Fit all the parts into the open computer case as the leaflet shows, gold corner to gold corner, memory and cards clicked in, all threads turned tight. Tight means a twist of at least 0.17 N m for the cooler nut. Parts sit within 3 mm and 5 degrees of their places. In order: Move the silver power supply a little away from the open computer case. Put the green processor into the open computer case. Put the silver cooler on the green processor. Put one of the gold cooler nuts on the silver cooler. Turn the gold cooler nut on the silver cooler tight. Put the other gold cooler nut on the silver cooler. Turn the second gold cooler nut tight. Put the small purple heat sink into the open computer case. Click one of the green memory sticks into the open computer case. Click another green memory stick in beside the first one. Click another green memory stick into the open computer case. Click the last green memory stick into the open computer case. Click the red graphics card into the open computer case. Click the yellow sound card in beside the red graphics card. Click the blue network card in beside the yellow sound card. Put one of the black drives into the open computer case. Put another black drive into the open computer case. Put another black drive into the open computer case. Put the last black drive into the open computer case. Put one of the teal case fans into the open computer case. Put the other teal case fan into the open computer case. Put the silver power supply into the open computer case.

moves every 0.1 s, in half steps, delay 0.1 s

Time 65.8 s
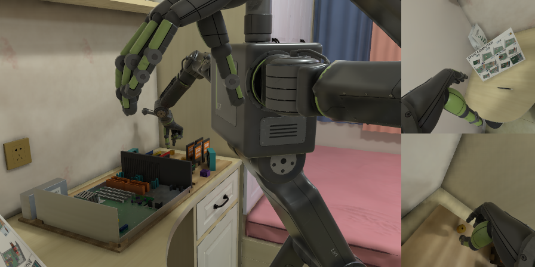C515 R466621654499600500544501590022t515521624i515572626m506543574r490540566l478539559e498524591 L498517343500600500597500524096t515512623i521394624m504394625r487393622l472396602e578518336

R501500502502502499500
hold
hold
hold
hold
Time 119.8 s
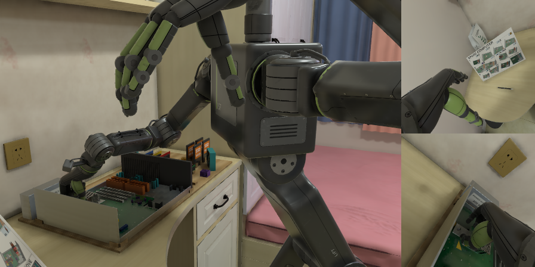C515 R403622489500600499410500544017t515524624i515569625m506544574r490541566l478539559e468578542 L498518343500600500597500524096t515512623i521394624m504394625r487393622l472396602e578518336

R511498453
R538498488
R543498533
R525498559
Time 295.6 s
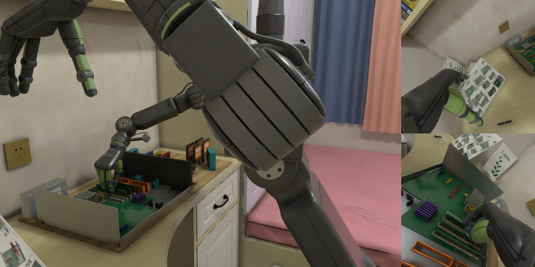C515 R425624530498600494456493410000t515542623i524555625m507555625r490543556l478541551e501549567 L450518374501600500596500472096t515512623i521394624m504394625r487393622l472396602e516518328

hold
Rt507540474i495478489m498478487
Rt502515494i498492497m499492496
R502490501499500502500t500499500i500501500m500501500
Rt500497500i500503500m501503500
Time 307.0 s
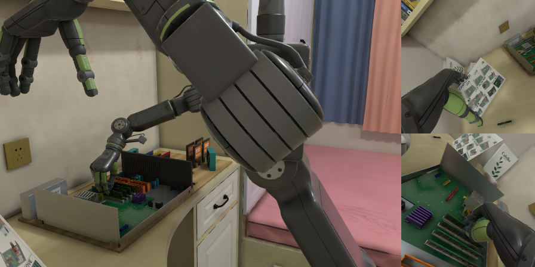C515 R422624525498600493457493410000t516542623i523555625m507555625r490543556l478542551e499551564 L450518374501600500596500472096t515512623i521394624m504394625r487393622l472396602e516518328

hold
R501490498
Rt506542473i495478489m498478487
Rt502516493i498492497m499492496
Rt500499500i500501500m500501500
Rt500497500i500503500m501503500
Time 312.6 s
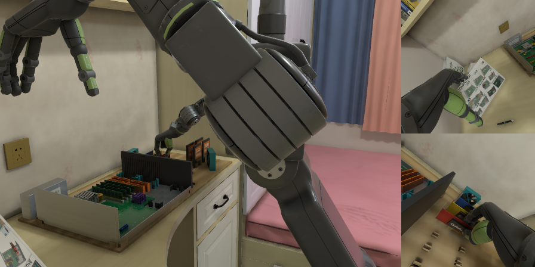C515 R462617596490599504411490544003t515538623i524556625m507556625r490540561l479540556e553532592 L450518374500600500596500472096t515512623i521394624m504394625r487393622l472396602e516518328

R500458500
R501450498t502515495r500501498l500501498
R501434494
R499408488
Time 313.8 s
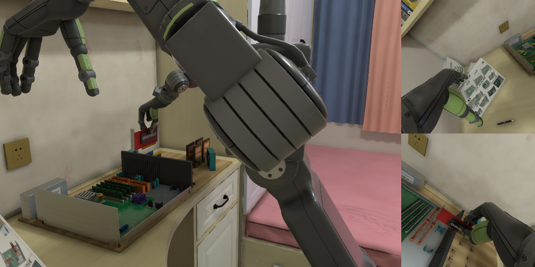C515 R450582558492600503411491544003t516538624i524556625m506555625r490542556l478542551e539525591 L450518374500600500596500472096t515512623i521394624m504394625r487393622l472396602e516518328

R465520383
R465530383e385522454
R467536384498500499500e389520445
R468540387
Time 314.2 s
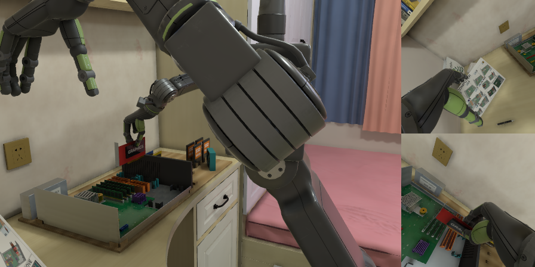C515 R442589532493600503411493544003t516538624i524556625m506555625r490542556l478542551e513530581 L450518374500600500596500472096t515512623i521394624m504394625r487393622l472396602e516518328

R468542387498500499500
R468542387e409536415
R470542392498500499500
R473544395
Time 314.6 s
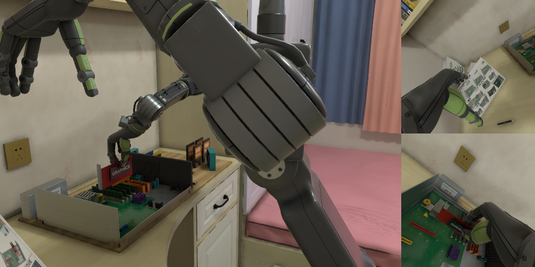C515 R435599507494600502411494545003t516538624i524556625m506555625r490542556l478542551e494538563 L450518373500600500596500472096t515512623i521394624m504394625r487393622l472396602e516518328

R476542408500500500500
R480538427e462526428
R488534455
R497528483
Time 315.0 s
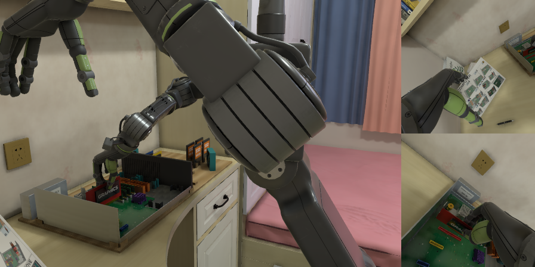C515 R430607491495600503411494545003t516538624i524556625m506555625r490542556l478542551e486544550 L450518373500600500596500472096t515512623i521394624m504394625r487393622l472396602e516518328

R503520499
hold
hold
hold
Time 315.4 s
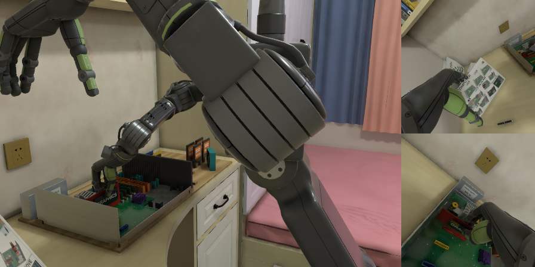C515 R430611491495600502411494545003t516538624i524556625m506555625r490542556l478542551e486547547 L450518374500600500596500472096t515512623i521394624m504394625r487393622l472396602e516518328

hold
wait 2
R504496502
hold
hold
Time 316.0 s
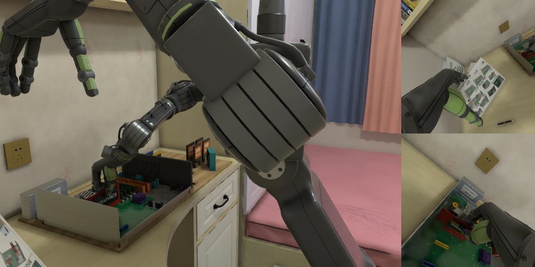C515 R430611490495600502411494545003t516538624i524556625m506555625r490542556l478542551e486547547 L450518373500600500596500472096t515512623i521394624m504394625r487393622l472396602e516518328

hold
R501502498498496499500
R498508495498492499500
R500508496
R501504498499498502500
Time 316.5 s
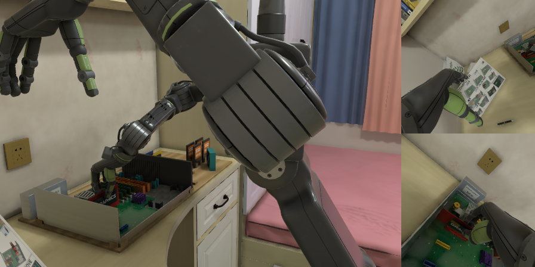C515 R430612490495600501409495542003t516538624i524556625m506555625r490542556l478542551e486547547 L450518373500600500596500472096t515512623i521394624m504394625r487393622l472396602e516518328

R502502501
hold
R502502501
R502504501
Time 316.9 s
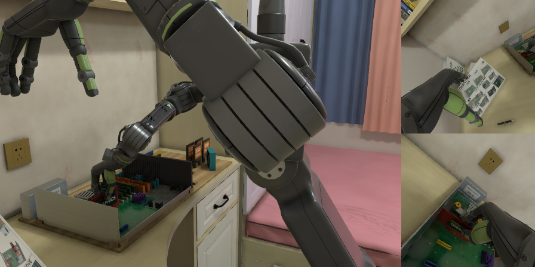C515 R430613489494600501409494541003t516538624i524556625m506555625r490542556l478542551e486548547 L450518373500600500596500472096t515512623i521394624m504394625r487393622l472396602e516518328

R502504501
R502502501
R504502502
R504502502
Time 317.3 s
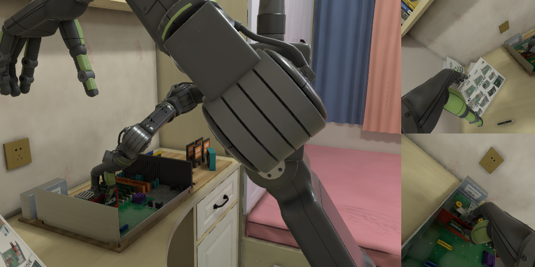C515 R430614489494600501409494541003t516538624i524556625m506555625r490542556l478542551e486549547 L450518373500600500596500472096t515512623i521394624m504394625r487393622l472396602e516518328

hold
R501500503
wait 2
Rt502520491i498489495m499490495r500501500
Rt505537479i496481490m499481489r500501501l500499501
R504504502501500498500t509550462i494472484m498473482
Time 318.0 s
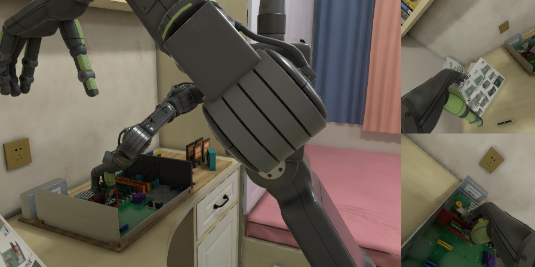C515 R429615489494600501409495541002t516539623i523556625m505555625r490543556l478542551e486549547 L450518373500600500596500472096t515512623i521394624m504394625r487393622l472396602e516518328

R505510502t509550462i495472484
R506518507499500497500i497471483m499473481r500500499l500501500
R507526508500502496500
R508532506501502494500t509549462i495472484l501501499
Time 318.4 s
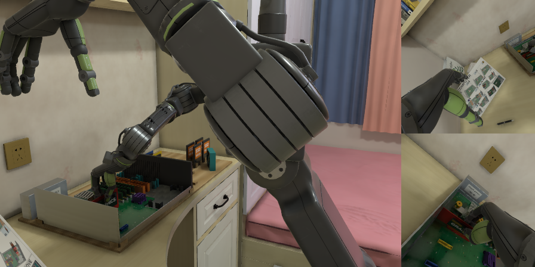C515 R430615489495600501409495541001t516540623i523555625m506555625r490543557l478542552e486549547 L451518373500600500596500472096t515512623i521394624m504394625r487393622l472396602e516518328

R508536506e501510494
R509538509
hold
hold
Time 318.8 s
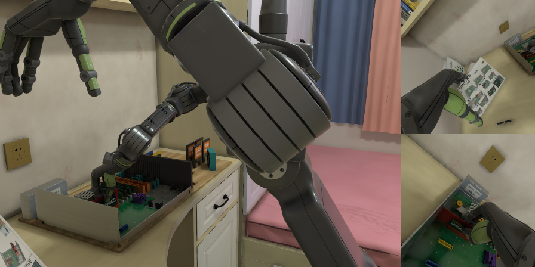C515 R430615489495600501409495541000t516540623i523556625m506555625r490543556l478542551e486549546 L451518373500600500596500472096t515512623i521394624m504394625r487393622l472396602e516518328

R506522505500500496500
R505508504501500498500
R503498503
R501488503500500500500
R501488503
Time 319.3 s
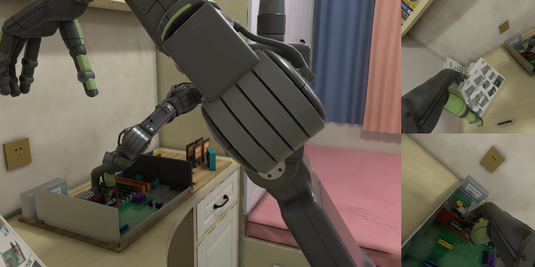C515 R430615489495600501409495541001t516540623i523556625m506555625r490543556l478542551e486549547 L450518374500600500596500472096t515512623i521394624m504394625r487393622l472396602e516518328

R501488503
hold
hold
Rt506541474i496478489m498478487
Rt501516494i499492497m499492496
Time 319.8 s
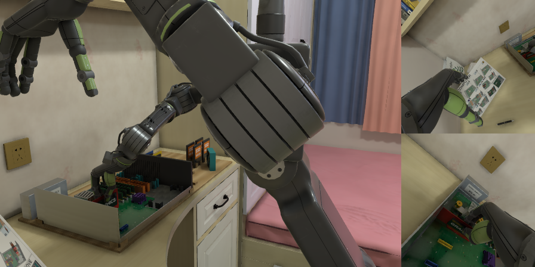C515 R430615489495600501409495541001t516539623i523556625m506555625r490543556l478542551e486549547 L450518373500600500596500472096t515512623i521394624m504394625r487393622l472396602e516518328

Rt500499500i500501500m500501500
Rt500497500i500503500m500503500
Rt500496499i500505499m500505499
Rt499495500i500506500m500505500r500499502l500498504
Rt499495501i500503501r500498506l500499503
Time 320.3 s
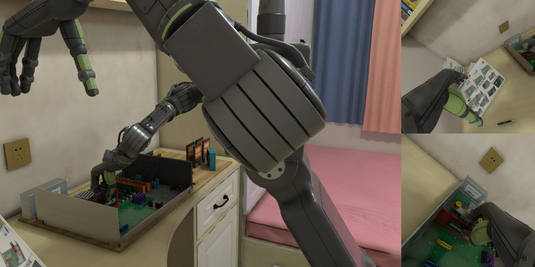C515 R430614490495600501409495541008t516536623i523559625m506558625r490543556l478542551e486548547 L451518374500600500596500472096t515512623i521394624m504394625r487393622l472396602e516518328

Rt499497501r500499504l501498506
R503494499i500499500l500499503
R503468499r500500502l500500503
R505444509l500500502e496468514
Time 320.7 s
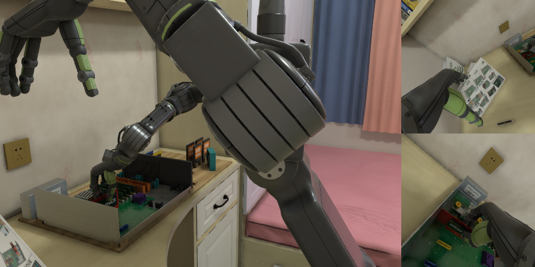C515 R430613489495600501409495541016t515531624i523562626m506562625r490541561l479540556e486548547 L450518373500600500596500472096t515512623i521394624m504394625r487393622l472396602e516518328

R514450552t500501500r500500502e515464549
R523468600501502503500r500500502e543470583
R529480625r500500502l500500501e564474597
R531484630r500500502e576476594
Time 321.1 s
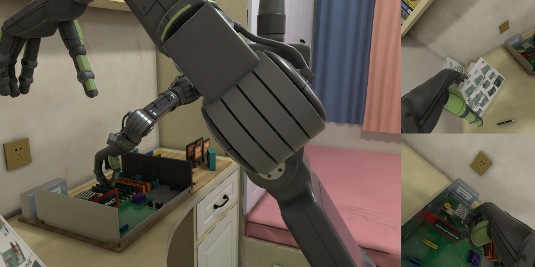C515 R432604500494600502409494542015t515532624i523562625m506562626r490541563l478540558e490541558 L450518373500600500596500472096t515512623i521394624m504394625r487393622l472396602e516518328

R531486630e584474586
R529486630502502501500r500499501l501499501e590472578
R529488630r500499501e593476566
R529488630e597476557
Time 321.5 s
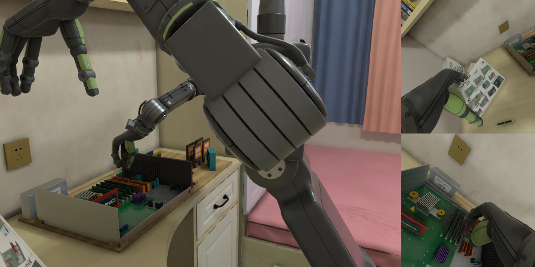C515 R438601529493600502410493542015t515532624i523562625m506562626r490541565l478540559e509536578 L450518374500600500596500472096t515512623i521394624m504394625r487393622l472396602e516518328

R531488630501500503500e602472551
R530488632501502503500
R531496630
R529504630
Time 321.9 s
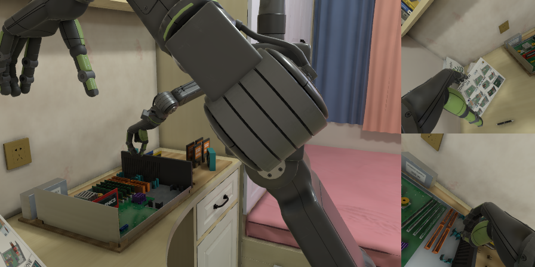C515 R445598561492600503410492543015t515532624i523562625m506562626r490540566l479539560e536529590 L450518374500600500596500472096t515512623i521394624m504394625r487393622l472396602e516518328

R529520625502502501500
R528532618501502503500
R523536598e531498503
R517530578e513496501
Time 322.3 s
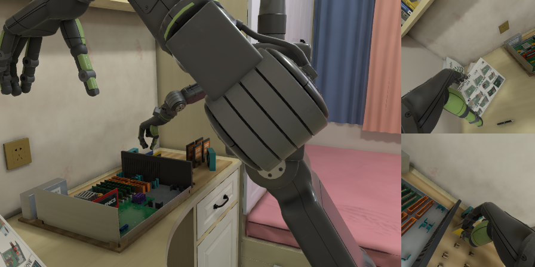C515 R450603585492600503411491544015t515532624i523562625m506562626r490540566l479539560e546529591 L451518374500600500596500472096t515512623i521394624m504394625r487393622l472396602e516518328

R512522551502500501500
R508516530
R504508511
R501502503
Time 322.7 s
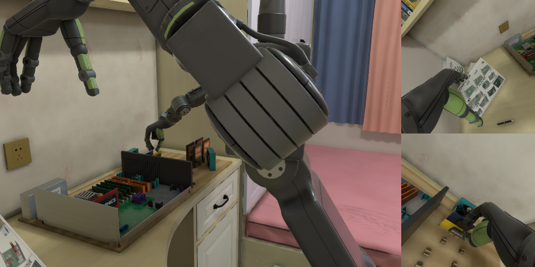C515 R453609598491600504411490544015t515532624i523562625m506562626r490540566l479539560e548529592 L451518374500600500596500472096t515512623i521394624m504394625r487393622l472396602e516518328

hold
R501498498
hold
hold
R501498498
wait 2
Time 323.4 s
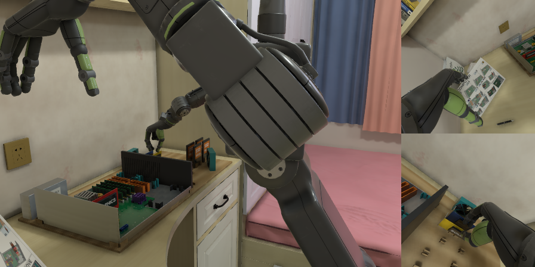C515 R453609598491600504411490544015t515532624i523562625m506562626r490540566l479539560e547529592 L451518374500600500596500472096t515512623i521394624m504394625r487393622l472396602e516518328

hold
R501516498500502500500
R501530498
R500534500
R500530500499500502500
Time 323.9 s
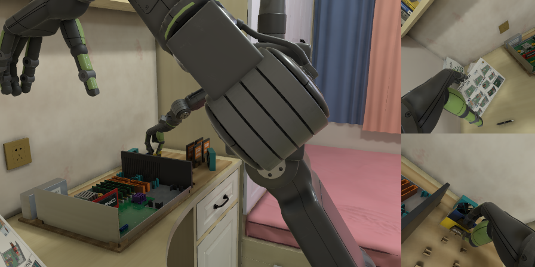C515 R453613598491600504411491545015t515532624i523562625m506562626r490540566l479539560e546531591 L451518374500600500596500472096t515512623i521394624m504394625r487393622l472396602e516518328

R500520500
R500512500
hold
hold
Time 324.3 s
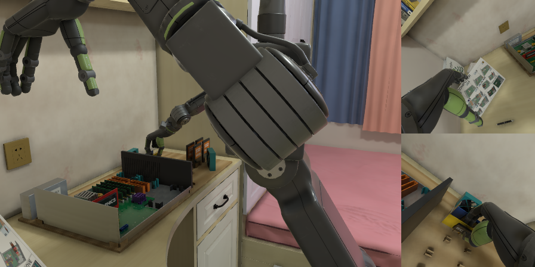C515 R453618598491600503411490545015t515532624i523562625m506562626r490540566l479539560e544533591 L450518374500600500596500472096t515512623i521394624m504394625r487393622l472396602e516518328

hold
Rt500504500i500496500m500495500
hold
Ri500495500m500494499
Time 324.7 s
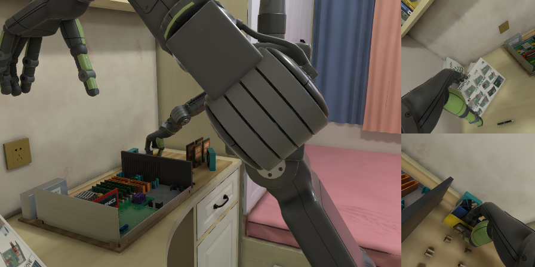C515 R453618598491600503411490545013t515533624i523561625m506561626r490540566l479539560e544533591 L451518374500600500596500472096t515512623i521394624m504394625r487393622l472396602e516518328

Rt500503500i500495500m500494499
Rt500503500i500495500m500499499
Rt500501501i500500499
Rt500505498i499497498m500497498l500500499
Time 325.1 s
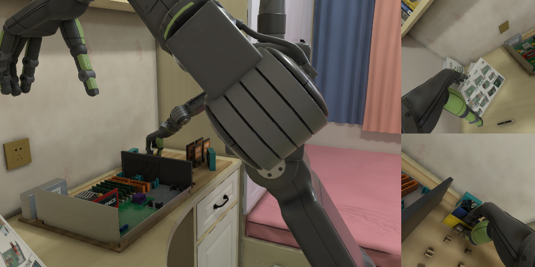C515 R452618598490599503411490545005t515536624i524556626m506556626r490540566l479539560e544533591 L450518374500600500596500472096t515512623i521394624m504394625r487393622l472396602e516518328

Rt501512495i499494497m500493497r500500497l500500498
Rt502516493i498491497m499491496l501500497
Rr500500497
Rt501514495r500500497l501501497
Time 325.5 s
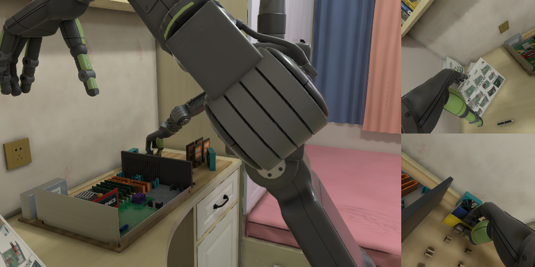C515 R453618598491600503411490545003t515538623i523556625m506556625r490540563l479539557e544533591 L450518374500600500596500472096t515512623i521394624m504394625r487393622l472396602e516518328

R503496499r500500497
R503486499r500500497l500500498
R503470499t502514495r500500497l500500498
R503454499
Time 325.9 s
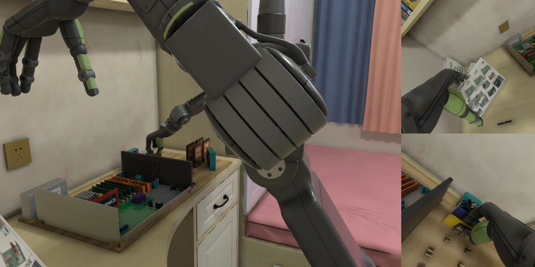C515 R453617598491600503411490545003t515538624i523556625m506556625r491540560l479539555e545533591 L450518374500600500596500472096t515512623i521394624m504394625r487393622l472396602e516518328

R503446497r500501498l500501498
R499430487
R495406472
R494396449m500493497r499501498l500501499
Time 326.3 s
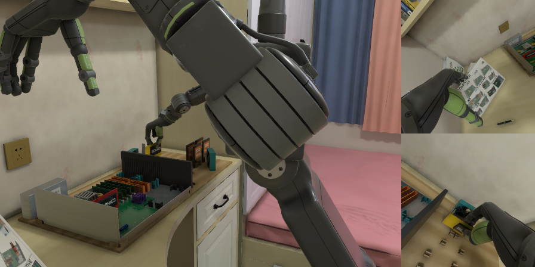C515 R452600595490599503411490545003t515538624i523556625m506555625r491541558l479540552e550528592 L451518374500600500596500472096t515512623i521394624m504394625r487393622l472396602e516518328

R493402424e495474502
R488426400499500497500
R485456383
R483482374499500497500r500502499l500501499
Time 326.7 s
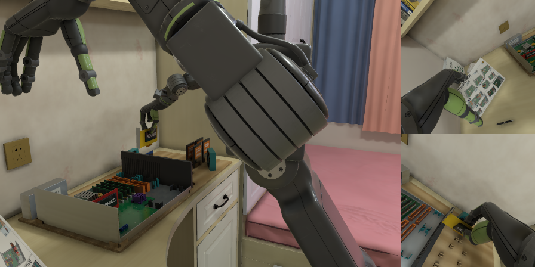C515 R450585578491600503411491545003t515538624i523556625m506556625r490541556l478541552e548524592 L451518374500600500596500472096t515512623i521394624m504394625r487393622l472396602e516518328

R482496369
R484504370e408502480
R483510372498500499500
R483512372499500497500
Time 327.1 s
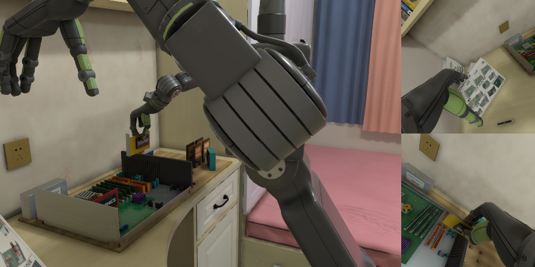C515 R447585549492600503411492545003t515538624i523556625m506555625r490543555l478542551e531525589 L450518374500600500596500472096t515512623i521394624m504394625r487393622l472396602e516518328

R486514371e389516445
R486514371498500499500e393516436
R485514373498500499500e398520425
R485518373e402524412
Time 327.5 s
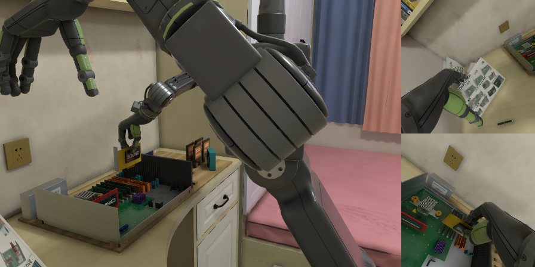C515 R442589517494600502411493545003t515538624i523556625m506555625r490543555l478542551e501529573 L450518373500600500596500472096t515512623i521394624m504394625r487393622l472396602e516518328

R487524373499498497500e412528403
R487538382e428536402
R489554394e443544402
R491564413e462548415
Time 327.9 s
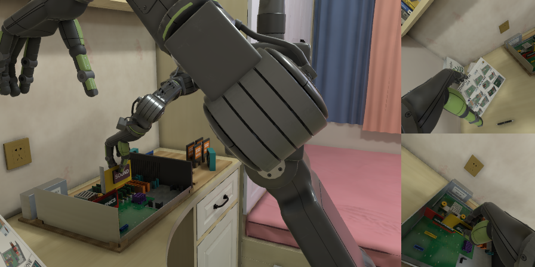C515 R439596493495600502411495545003t515538624i523556625m506555625r490543555l478542551e488535557 L450518373500600500596500472096t515512623i521394624m504394625r487393622l472396602e516518328

R494562436e478544433
R498552462e489532456
R502536486
R503520499498500499500
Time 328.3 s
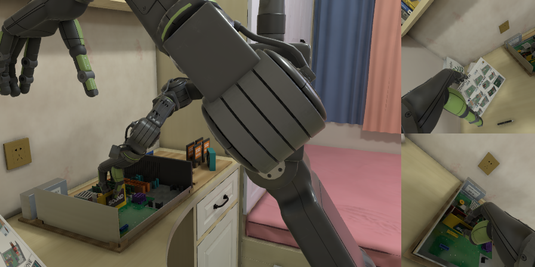C515 R438609480495600502411495544003t515538624i523556625m506555625r490543555l478542551e482545541 L450518373500600500596500472096t515512623i521394624m504394625r487393622l472396602e516518328

hold
hold
hold
hold
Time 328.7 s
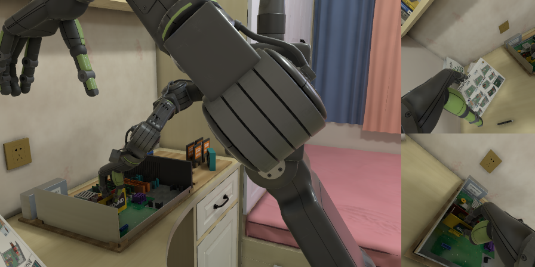C515 R438611481496600501411496545003t515538624i523556625m506555625r490543555l478542551e482545541 L450518374500600500596500472096t515512623i521394624m504394625r487393622l472396602e516518328

hold
R503496503
hold
hold
Rt501515494i499492497
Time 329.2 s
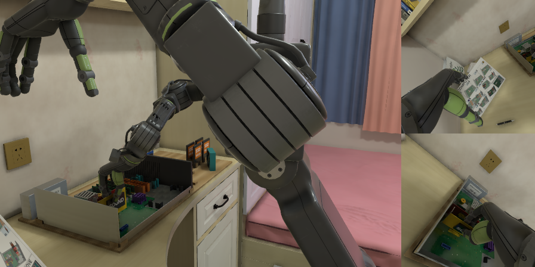C515 R438610481496600501411496545003t515538624i523556625m506555625r490543555l478542551e482545541 L450518373500600500596500472096t515512623i521394624m504394625r487393622l472396602e516518328

hold
hold
R497504497499498502500
R494510493499496502500
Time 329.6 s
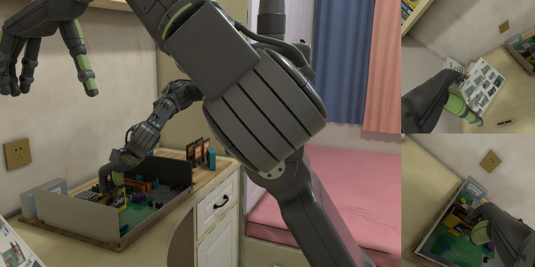C515 R438611481496600501411496544003t515538623i523556625m506556625r490543555l478542551e482545541 L450518373500600500596500472096t515512623i521394624m504394625r487393622l472396602e516518328

R496508494500496500500
R500502500
R502502501
R502502501
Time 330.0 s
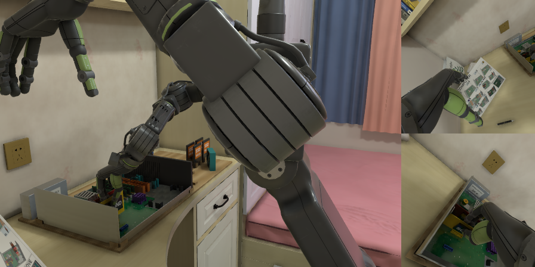C515 R437613480496600501410496542003t515538623i523556625m506556625r490543555l478542551e482546540 L450518373500600500596500472096t515512623i521394624m504394625r487393622l472396602e516518328

R502502501
R504502502
R504504502
R502504501
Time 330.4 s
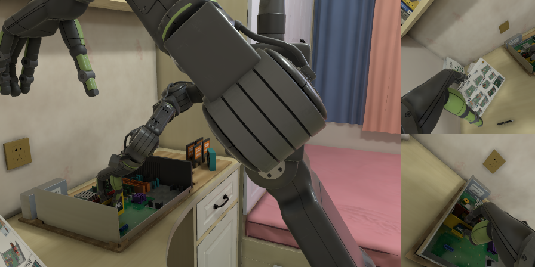C515 R437614480495600501410495542003t515538623i524556625m506556625r490543555l478542551e483547540 L450518373500600500596500472096t515512623i521394624m504394625r487393622l472396602e516518328

R502504501
R504502502
hold
R504500502
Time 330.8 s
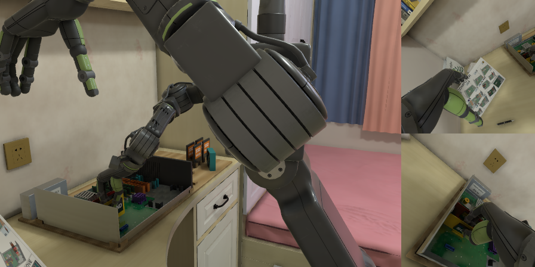C515 R437615479495600501410495542003t515538623i523555625m506555625r490543555l478542551e483548540 L450518373500600500596500472096t515512623i521394624m504394625r487393622l472396602e516518328

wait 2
Rt503528487i497485494m499487493r500499501l501499501
Rt507544471i495476487m498478486r500499502
R503504503t509550462i494472484m498474483r500500501
R503510503501500498500t509550462m498474483
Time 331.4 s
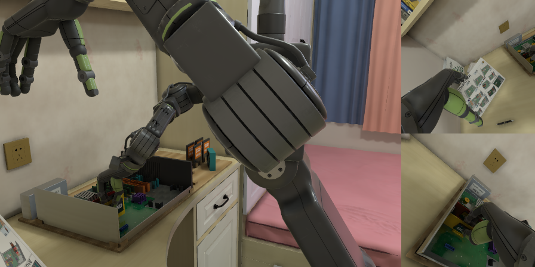C515 R437615479495600501410495543001t515539623i523555625m506555624r490542557l479541552e483548540 L450518373500600500596500472096t515512623i521394624m504394625r487393622l472396602e516518328

R505516504i494472484r500501499l500501499
R506524505500500496500i494471483
R506530507501500494500
R507536508t509549462m497473482
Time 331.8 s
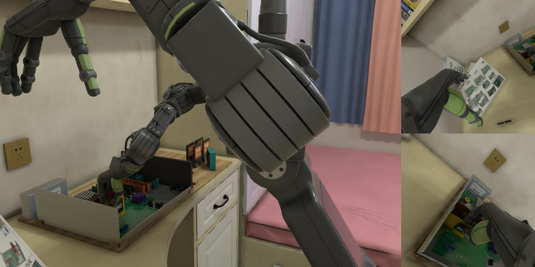C515 R437615479496600501410496542001t515539623i523555625m507555624r490543556l478542551e483548540 L451518373500600500596500472096t515512623i521394624m504394625r487393622l472396602e516518328

R507536508501502494500
R507534508
hold
hold
R506522507499500497500e499502497
